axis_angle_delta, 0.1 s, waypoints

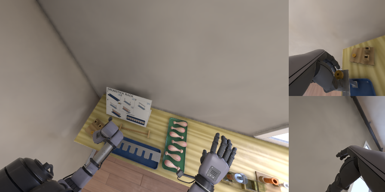R 447 -165 519, 89 -5 -45, 45 1 89, 96, tips 15 -12 123, 26 105 124, 5 106 125, -16 106 122, -40 102 103. L 202 395 197, 0 0 -100, 68 -73 0, 31, tips 15 -24 124, 23 -70 126, 5 -70 125, -11 -40 66, -27 -38 60. Base. Camera 218 38 1043, 45 30 -84, 55 -83 0

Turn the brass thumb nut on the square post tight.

right position: 0.0 0.0 0.0; index: 0.0 0.0 0.0; ring: 0.0 0.0 0.0
left position: 0.1 -0.1 -0.1; rotation: -0.40 0.74 -0.54 0.1; gripper: 2.0; thumb: 0.0 -0.3 0.1; index: -0.1 0.8 0.0; middle: 0.0 0.6 0.0; ring: 0.0 0.0 -0.1; little: 0.0 0.0 0.0
base: 0.0 0.0 0.0
